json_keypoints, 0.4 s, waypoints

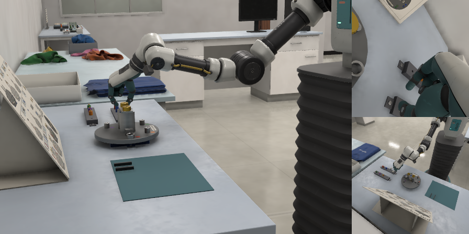R 632 -421 78, -9 -34 -93, 95 -30 2, 10, tips 15 28 123, 16 63 124, 7 43 73, -9 40 65, -21 39 59. Base. Camera 1051 1013 407, -38 -89 -25, -92 40 -2
{"arm": {"points": [642.8, -380.2, 190.6, 617.8, -416.9, 78.2, 646.5, -426.0, 78.8], "thumb": [15.2, 27.9, 123.4], "index": [15.8, 62.9, 124.3], "middle": [6.6, 43.2, 73.3], "ring": [-9.5, 40.4, 65.0], "little": [-21.4, 38.9, 58.8]}, "base": [0.0, 0.0, 0.000]}

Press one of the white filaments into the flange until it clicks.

{"arm": {"points": [629.4, -423.1, 153.6, 600.7, -481.0, 50.9, 636.1, -487.2, 50.8], "thumb": [15.4, 23.8, 124.3], "index": [15.5, 68.0, 125.2], "middle": [6.5, 43.3, 73.8], "ring": [-9.5, 40.5, 66.2], "little": [-21.3, 39.1, 59.9]}, "base": [0.0, 0.0, 0.001]}
